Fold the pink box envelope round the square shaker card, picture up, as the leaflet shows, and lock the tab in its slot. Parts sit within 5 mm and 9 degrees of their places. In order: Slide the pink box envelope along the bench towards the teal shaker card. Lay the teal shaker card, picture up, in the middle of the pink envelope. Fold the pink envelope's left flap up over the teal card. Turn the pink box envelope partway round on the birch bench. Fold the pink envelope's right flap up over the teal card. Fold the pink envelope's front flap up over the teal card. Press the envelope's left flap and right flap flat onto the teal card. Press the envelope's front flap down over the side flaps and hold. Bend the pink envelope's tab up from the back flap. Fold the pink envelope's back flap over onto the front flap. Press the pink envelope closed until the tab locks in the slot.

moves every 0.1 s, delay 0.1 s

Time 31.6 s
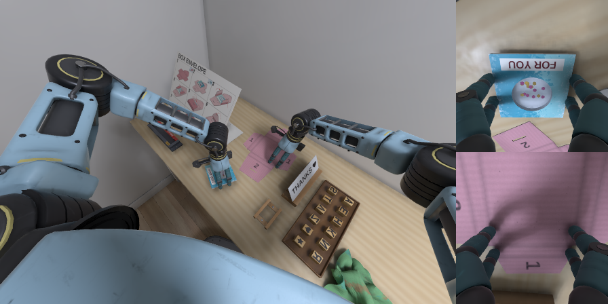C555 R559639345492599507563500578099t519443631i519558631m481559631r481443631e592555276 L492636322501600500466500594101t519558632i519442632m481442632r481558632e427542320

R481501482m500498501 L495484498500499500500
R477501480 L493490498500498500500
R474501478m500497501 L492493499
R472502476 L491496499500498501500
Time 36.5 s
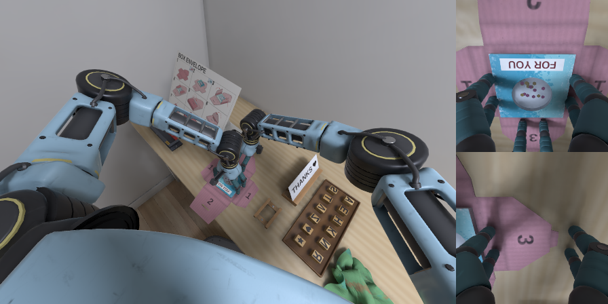C555 R522639340501600503563497577100t519442631i519558631m481558631r481442630e568555285 L502638315500600500423500564101t519558632i519442632m481442632r481558632e433549322

R500512498503500496500
hold
hold
hold
Lt500496501i500507502m500507502r500494502
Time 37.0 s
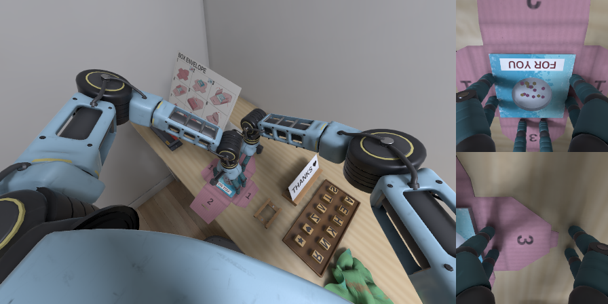C555 R522639341501600502564498577100t519442631i519558631m481558631r481442631e568556285 L502638315500600500423500564101t519559632i519441632m481441632r481559632e433549322

Lt500501500i500501500m500501500r500501500
Rr500501502 Lt500502500i500498500m500498500r500502500
Lt500503500i500497500m500497500r500503500
Rt500501501
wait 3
L499498500
Rr500502501 L499493500
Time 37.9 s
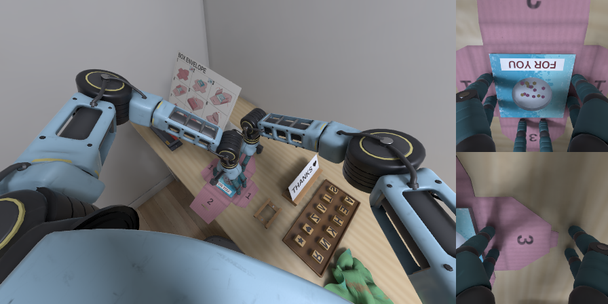C555 R522638340501600501563498577100t519442631i519558631m481558631r481442631e567556285 L502638315500600500423500564108t519562632i519438632m481438632r481562632e433549322

L500487500
Rt500502500 L500482500t500501500i500499500m500499500
L500483500t500502500i500498500r500501500
L500489500m500498499r500502499
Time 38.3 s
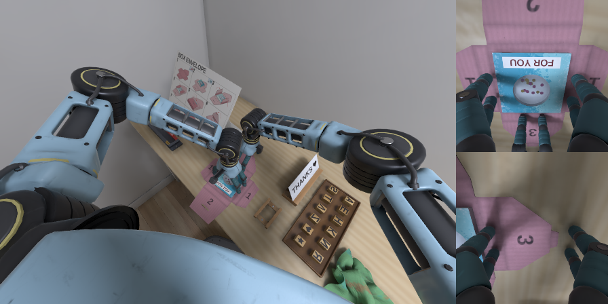C555 R522638340501600501563498577100t519442631i519558631m481558631r481442631e567556285 L501635315500600500423500564108t519562632i519438632m481438632r481562632e432548322

Lt500501499
hold
hold
hold
